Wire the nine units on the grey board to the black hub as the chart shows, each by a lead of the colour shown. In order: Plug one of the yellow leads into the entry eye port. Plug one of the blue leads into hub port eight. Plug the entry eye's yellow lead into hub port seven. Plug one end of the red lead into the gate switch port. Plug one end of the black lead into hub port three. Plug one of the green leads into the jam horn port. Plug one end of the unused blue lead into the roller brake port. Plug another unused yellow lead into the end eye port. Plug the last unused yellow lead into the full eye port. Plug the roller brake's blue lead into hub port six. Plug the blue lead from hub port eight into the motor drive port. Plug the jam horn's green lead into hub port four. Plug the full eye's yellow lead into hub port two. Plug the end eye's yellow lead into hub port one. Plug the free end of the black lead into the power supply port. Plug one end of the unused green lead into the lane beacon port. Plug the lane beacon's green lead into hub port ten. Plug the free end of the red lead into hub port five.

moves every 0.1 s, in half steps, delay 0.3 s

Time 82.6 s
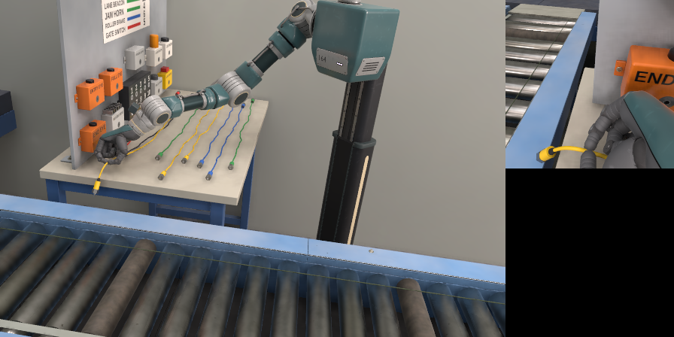C525 R405650554485583446404500527000t518537607i520551608m507544568r490541560l479540554e495607632

hold
R512482501500498500500l500500501
R520466503500494500500
R525458507500494500500e496500532
R527460511500494500500
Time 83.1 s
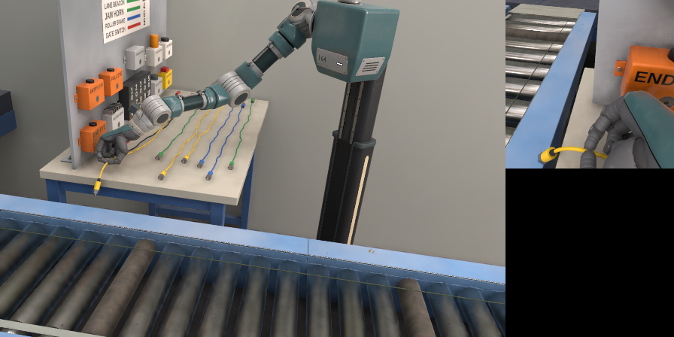C525 R405649554485583446404500527000t518537607i520551608m507544568r490541560l479540554e496607633

R527462513500494500500
R528466516500492500500
R529470522500492500500
R529478527500494500500
R530486533500494500500
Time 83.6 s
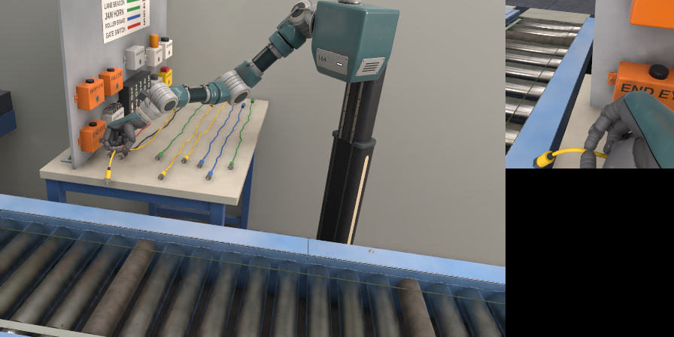C525 R412639557488583446402500521000t518537607i520551608m507544568r490541560l478540555e496608642

R528494536500494500500
R525500539500494500500
R524504538500494500500
R524510538500492500500
R522514537e511494548
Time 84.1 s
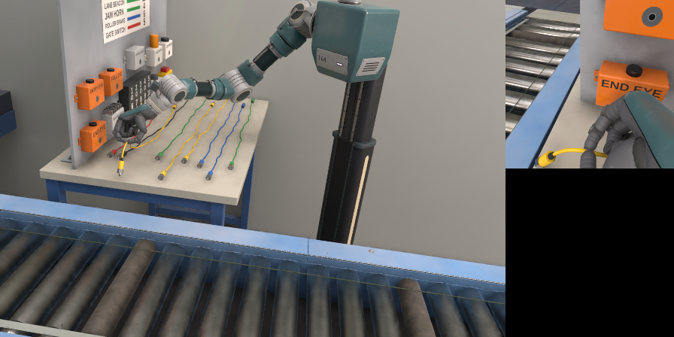C525 R418636565491583445401500516000t518537607i520551608m507544568r490541560l478540555e498609654

R519522535498496499500
R514528531
R512532527
R511534526
R508534529
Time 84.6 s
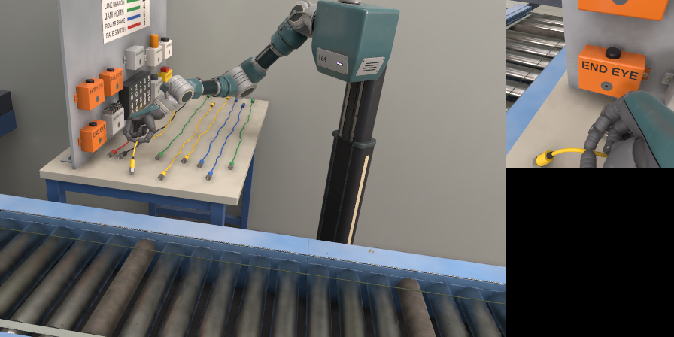C525 R423641575494583445401500512000t518537607i520551608m507544568r490541560l478540555e502609665

R507534530
R507532533
R509528532
R505516519
hold
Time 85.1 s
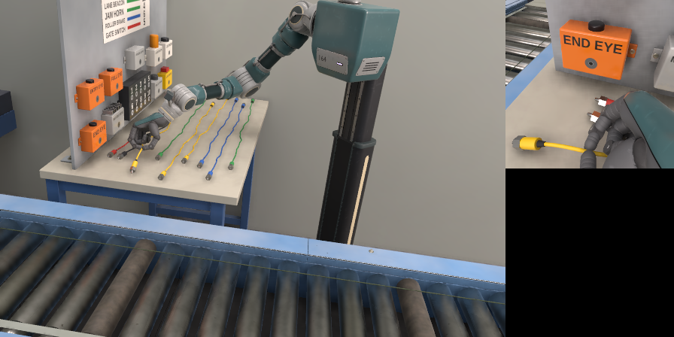C525 R425650582494583444401500512000t518537607i520551608m507544568r490541560l478540555e506610671

R503500500502500501500
hold
hold
hold
hold
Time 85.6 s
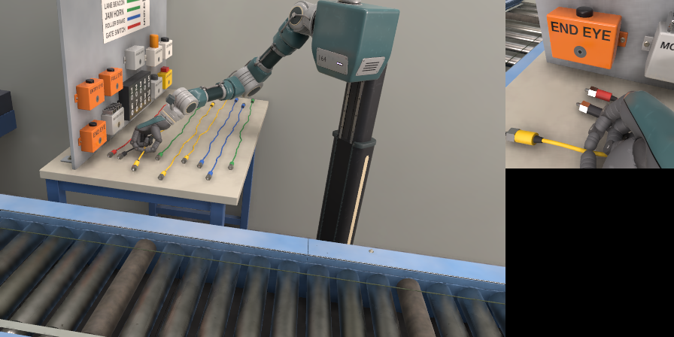C525 R425653585493583445401500512000t518536607i520551608m507544568r490541560l478540555e508610673

hold
Rt500503499i500498499r500500501
Rt500498499i499504500m500499503r500500502l500500502
Rt500493501i498512500m500499505r500499505l500500503
Rt500491501i498514500m500500502r500499505
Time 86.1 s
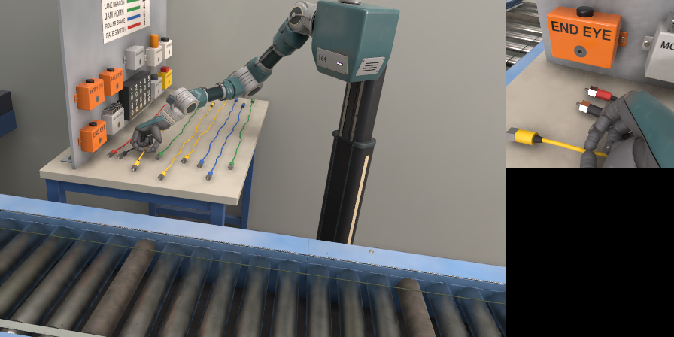C525 R425653585493583445401500512000t518536607i520551608m507544568r490541560l478540555e508610673

Rm500500502r500499503
Rt500497499m499500502l500500501
Rt500499499m499500503r500500501
Rm500500502
Rl501499501
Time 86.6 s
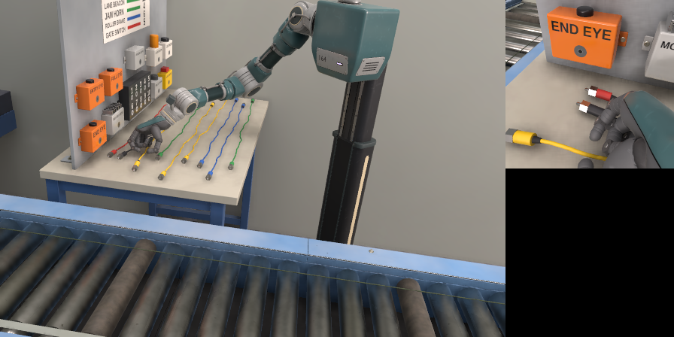C525 R425653585493583445401500512012t517528607i517566608m506543572r490540566l478540558e508610673

hold
hold
hold
R501492498
R501482498
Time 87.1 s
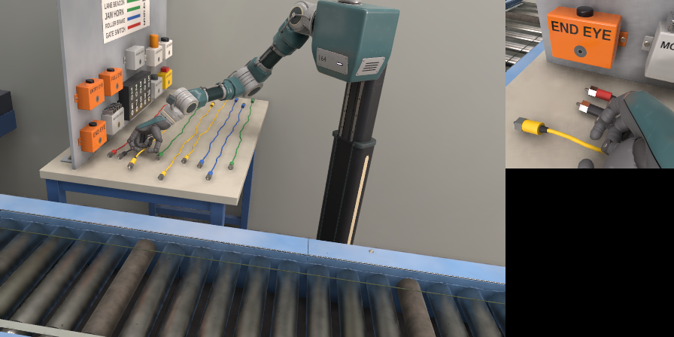C525 R425653585493583445401500512012t517528607i517566608m506543574r490540566l479539559e508610673

R500470490500494500500
R496464469500480500500
R491472453500476500500
R490494444500484500500
R495508454
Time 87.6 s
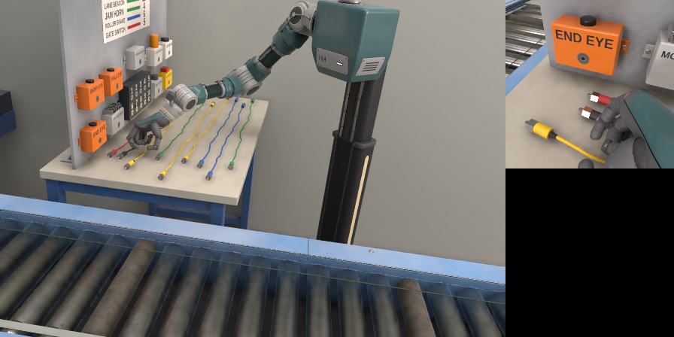C525 R425648582497583445400500506012t517528607i517566608m506543574r490540567l479539559e504608672

R501506476
hold
hold
R503498500
hold
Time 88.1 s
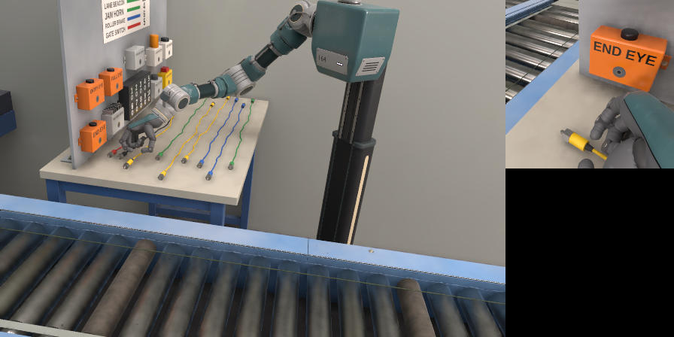C525 R423648574501583445400500499012t517528607i517566608m506543574r490540567l479539559e500607666

hold
hold
hold
hold
hold
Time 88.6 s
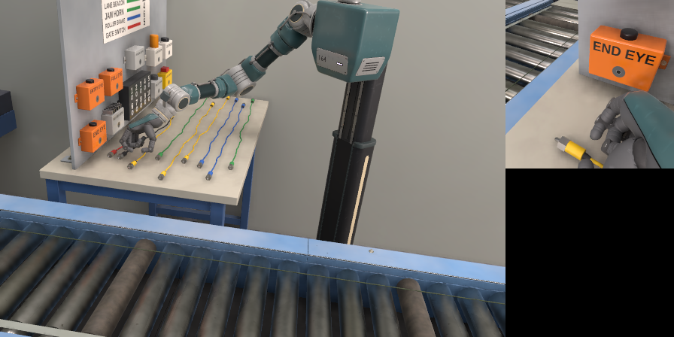C525 R423648574501583445400500499012t517528607i517566608m506543574r490540567l479539559e500608666

hold
hold
hold
hold
hold
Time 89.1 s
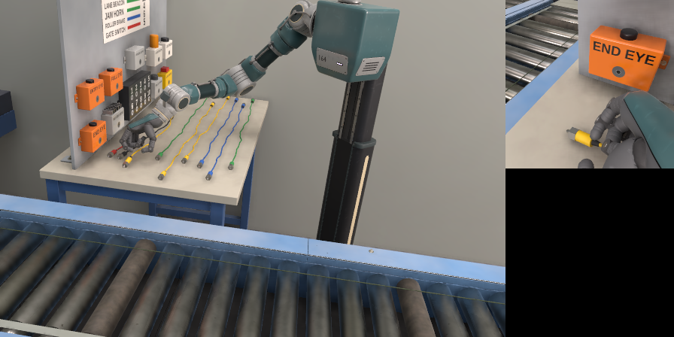C525 R423648574501583445400500499012t517528607i517566608m506543574r490540567l479539559e501608666

hold
R498494503496504505500
R491490508496510509500e508506503
R486490512496520509500e511512496
R480488513496526505500e513518483
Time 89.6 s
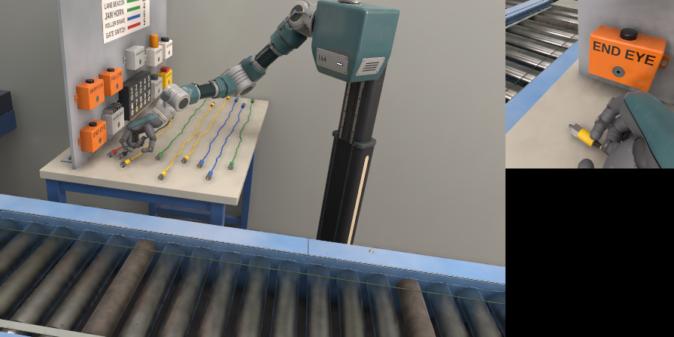C525 R422647574499583444400499500012t517528607i517566608m506543574r490540567l479539559e501608666

R483496509498530499500e515520471
R488502509502530494500
R495504506505524494500
R498502503504518495500
R499502502502510497500
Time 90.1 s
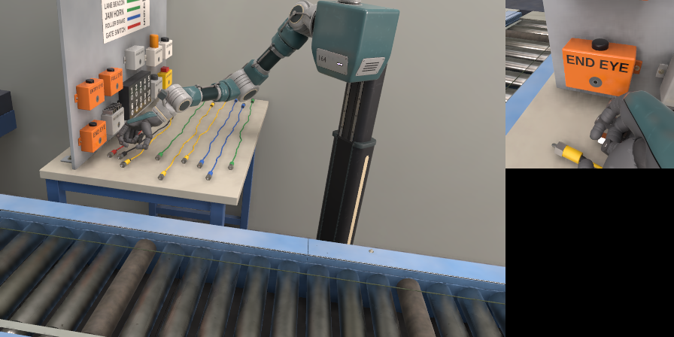C525 R417646577486582444402498522012t517528607i517566608m506543574r490540567l479539559e504612662

hold
R503498500
hold
R502500494
R492518471
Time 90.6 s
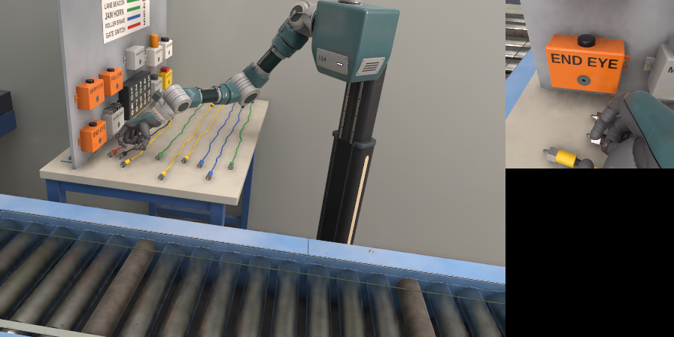C525 R416647578483583447405500530012t517528607i517566608m506543574r490540567l479539559e505613658

R484534452
R488538460
R494528485
R495516504
R494506508
R492504504
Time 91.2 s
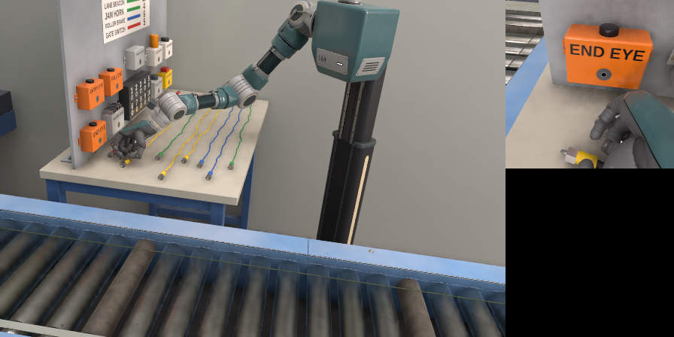C525 R414654570484583447405500530012t517528607i517566608m506543574r490540567l479539559e504614650

R492510501
R496514502
R499514502
R502506501
hold
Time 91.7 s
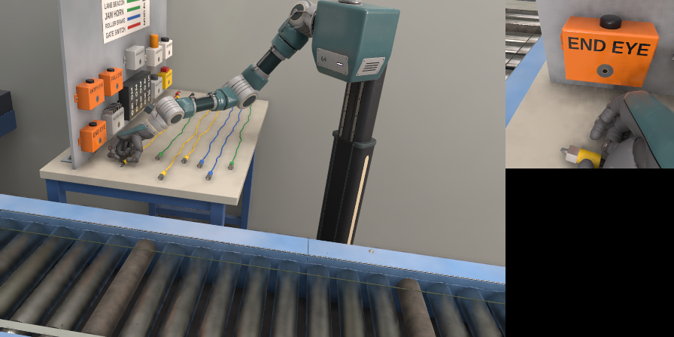C525 R411656571483583447405500530013t517527607i517566608m506543574r490540566l479539559e503613649

hold
Rr500500499
Rt500503500i500497500
R502498501t500505500i500495500
R502496501i501495500
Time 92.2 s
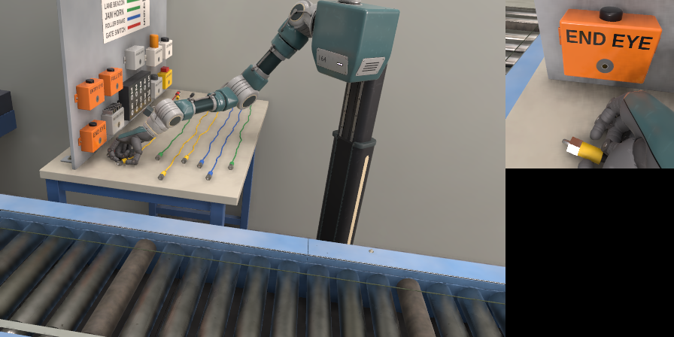C525 R411657572483583447405500530013t517527607i517566608m506543574r490540566l479539559e503613649

R502496501t500499500i501495500
Ri501495500
Ri500495500
Ri500495500
Ri500495500
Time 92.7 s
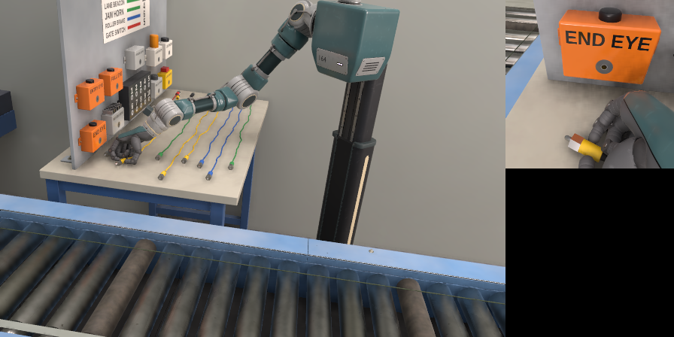C525 R411657572483583447405500530007t517530607i518560608m506543574r490540566l479539559e503613649

Rt500502499i500498499
Rt501508497i501494496m500500498r500501498l500500499
Rt501513495i502491494m500500497r500500497l500500497
Rt501513494i502489493m500500497r500500497l501500497
Rt501512495i503488493m500500497r500500497
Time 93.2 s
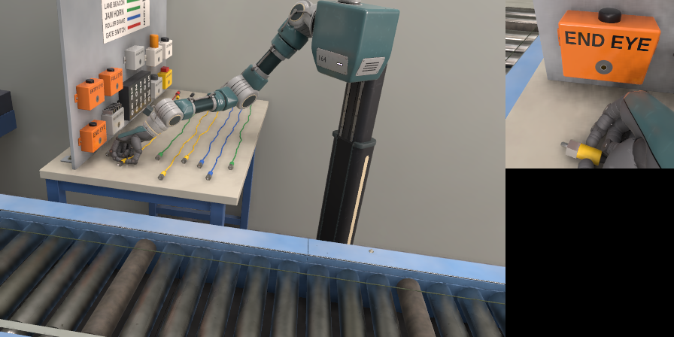C525 R411657572483583447405500530006t517529607i519555608m507543574r490540566l479539559e503613649

Ri501487492m500500497r500500497l501501498
Rt501511494i500486492m500500497r500500497l500500498
Rm500500497r500500497l500500498
R504490501t502519488i503479485m500500497l500500498
R508472499t504528480i505472475m500500497r500501498l500501498
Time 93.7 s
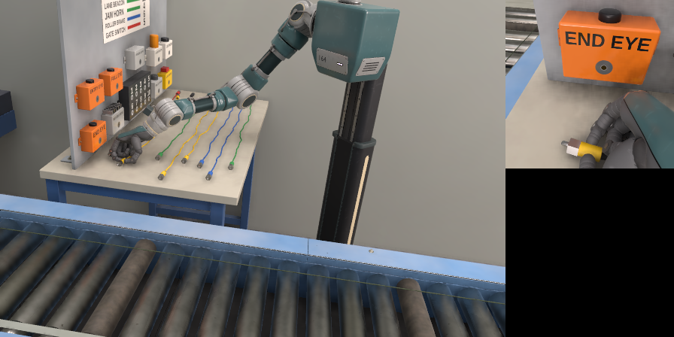C525 R411657572483583447405500530002t517533607i519557609m507543569r490540561l479540555e503613649

R514450498497508500500t505530477i506471472m500500497
R522432497496522499500t505530477i507470472m500501498r500501498l500501499e507506498
R530422497494534501500i508469472m500501498l500501499e512510484
R531418496493538500500r499501499l500501499e513512473
R534420495490540500500e512510464
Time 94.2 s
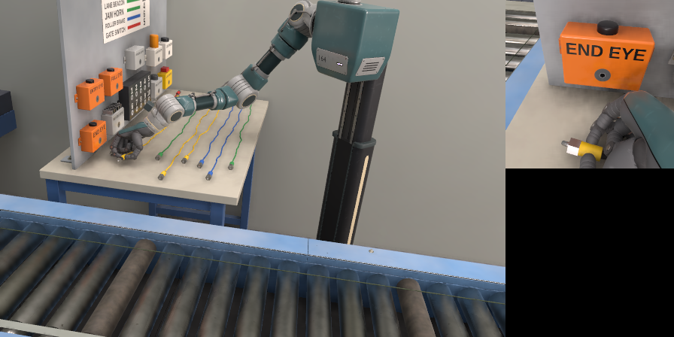C525 R412650572481583447406500534001t517534606i518557609m507544564r490541558l479540553e504614650

R534422495490540497500
R534426495490538497500i508468471m500501500r500501499
R532428494488538496500
R532432494489536494500
R531432496488536493500
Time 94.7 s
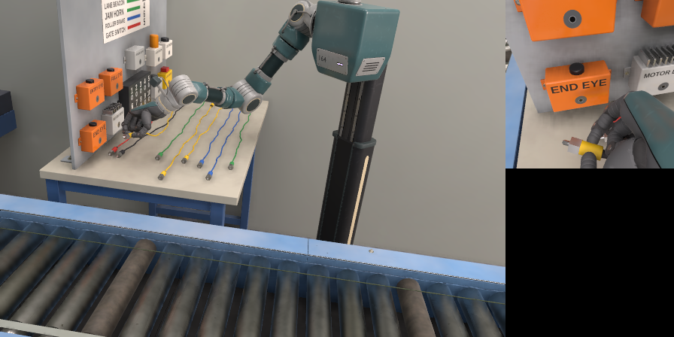C525 R420630571465579450422506563001t517535606i518558609m507544563r490542557l478541552e507617641

R528434496488536493500
R525436497487536490500e486482442
R521438496486536489500
R517440498486536489500
R506448499487534487500
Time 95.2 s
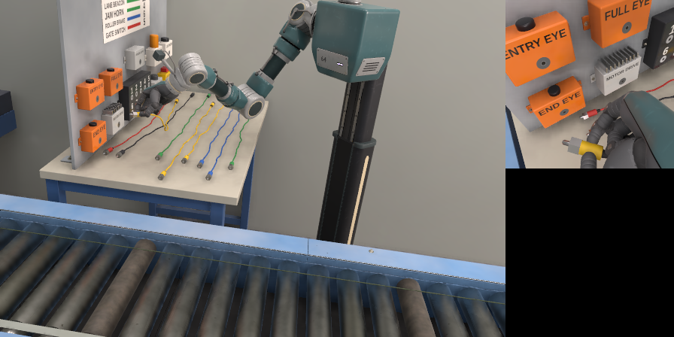C525 R427613571454576454447518583002t517535606i518558609m507545563r490542556l478541551e507615626

R488462503487534487500
R468482506487534487500
R457502507488534486500
R451514508488534486500
R451518505488534486500
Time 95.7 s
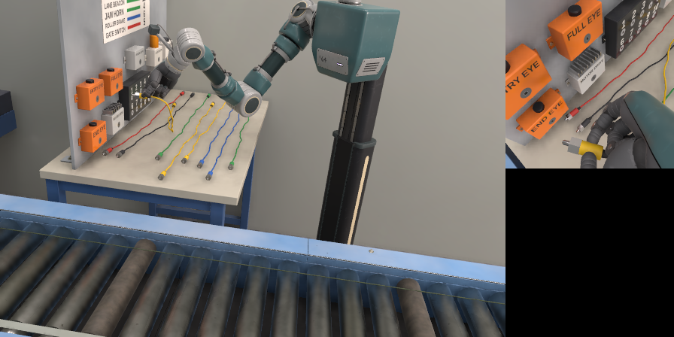C525 R426601571448575460477533591002t517535606i518558609m507545563r490542556l478541551e503607612

R451518505488534486500
R451518505488532486500
R456518504491524488500
R468514503496512495500
R479508504
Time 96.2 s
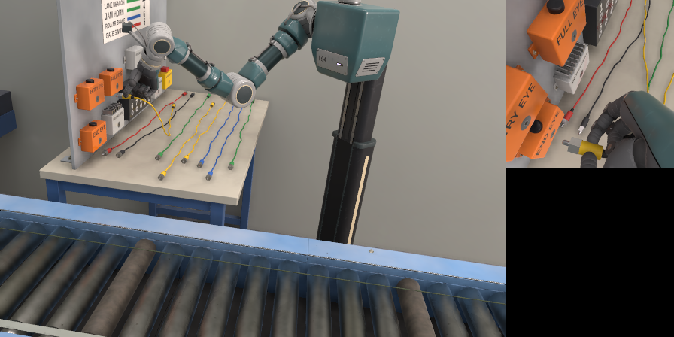C525 R413605573447578467510544589002t517535606i518558609m507545563r490542556l478541551e496596604

R489504504
R494500501t505528478i508468470r500501500l500500499
hold
hold
hold
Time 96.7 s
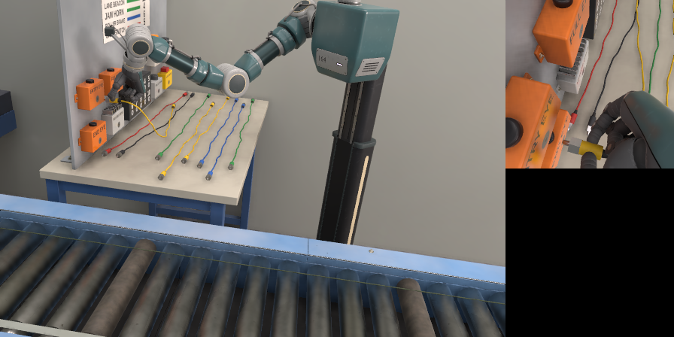C525 R405608574448580469519546587002t517535606i518558609m507545563r490542556l478541551e493591603

hold
hold
hold
hold
hold
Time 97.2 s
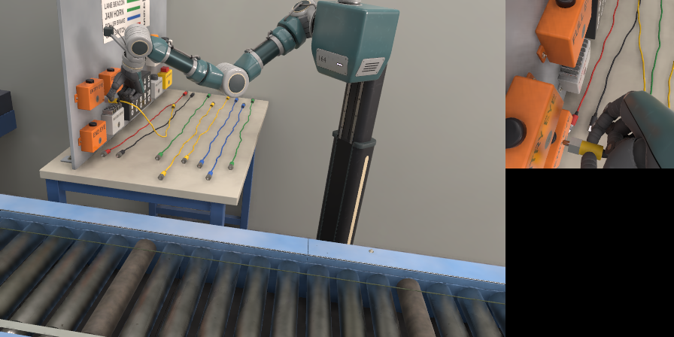C525 R405608574448580469519546587002t517535606i518558609m507545563r490543556l478541551e493591603

hold
R492500501499498504500
R483500502500496507500
R486498502501496506500
R497496500
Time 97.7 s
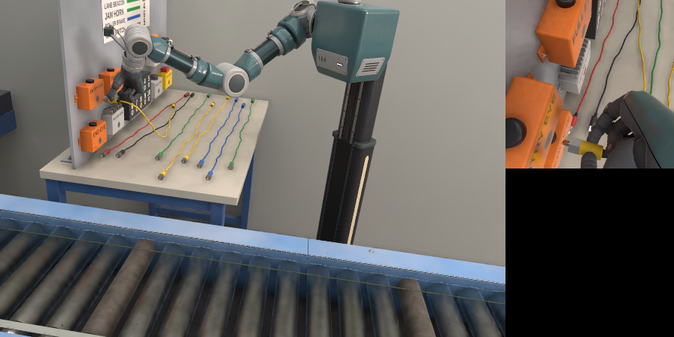C525 R405608574448579469519546587002t517535606i518558609m507545563r490543556l478541551e492591603

hold
hold
hold
hold
hold
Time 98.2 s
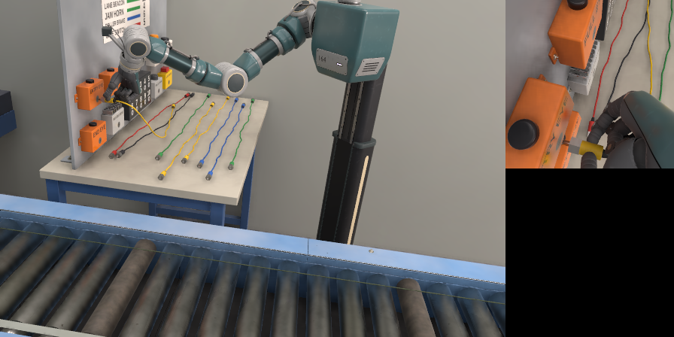C525 R402608574446578468516547587002t517535606i518558609m507545563r490543556l478541551e492591604

hold
hold
hold
R500498500t504528479i508468469
R494498501
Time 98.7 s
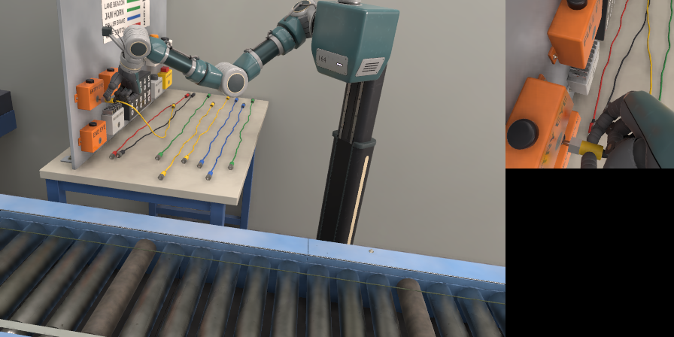C525 R402608574446578468516547587002t517535606i518558609m507545563r490543556l478541551e492591604

R493498502
R494498501
R494498501500500503500t505524483i508469474m500500499r500500499l500501500
R492498501t504522485i507471476
Rt505524482i508469473
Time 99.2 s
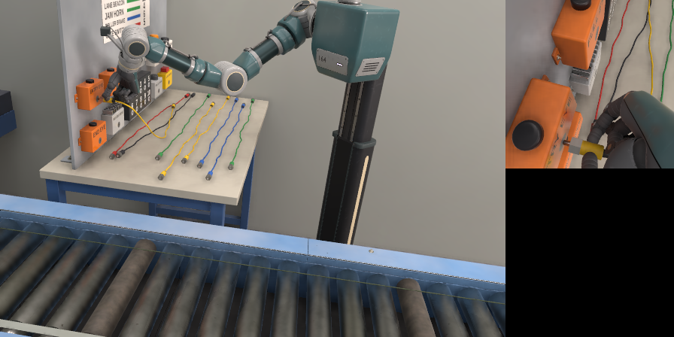C525 R401608575446578468516547587002t516536606i518559609m507545563r490543556l478541551e491590604

R494498501t506527480i509467470
hold
hold
hold
R493496502
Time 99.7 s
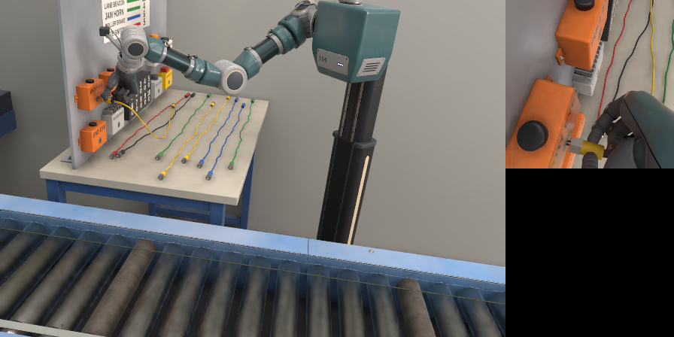C525 R400608574446578468515547587001t516536606i518559609m507545562r490543555l478542550e491589604

R492498504
R490498503
R489496502
hold
R489496502
R493498502
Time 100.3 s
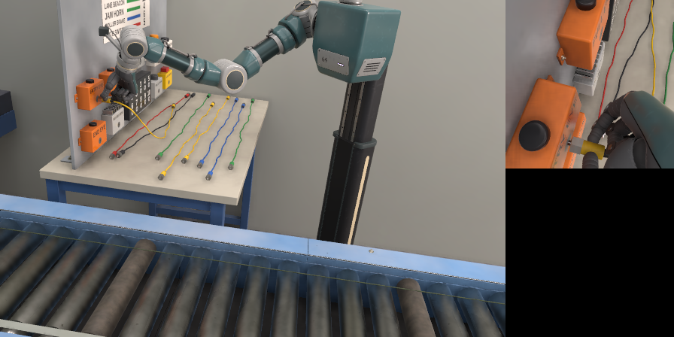C525 R399608574446578468515546587001t515536606i518559609m507545562r490543555l478542550e490588604

hold
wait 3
R499498502t503515492i504480488
R503500502t501500500i500499500
Rt500499500i500501500
Rt500499499i500502500
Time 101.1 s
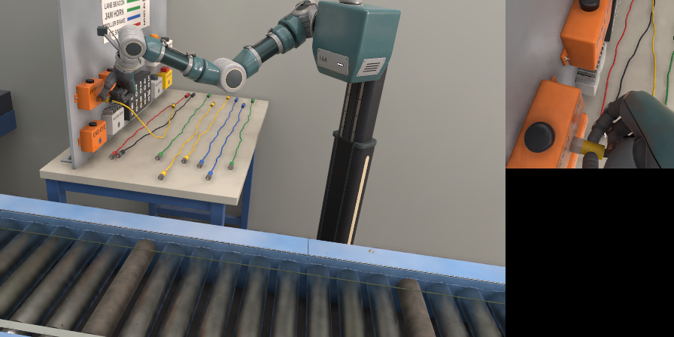C525 R398608575445578468515547587001t516536606i518559609m507545562r490543555l478542550e490588604

R504500501t500499499i500502499
R509498502t500497500i499503500
R515490504t501495501i499505500m500499504r500498504l500500502e497502508
R518482506t502495500i500503499m500499506r500499503l501498505
R523472510t502498500i500501499r500498507l501497506
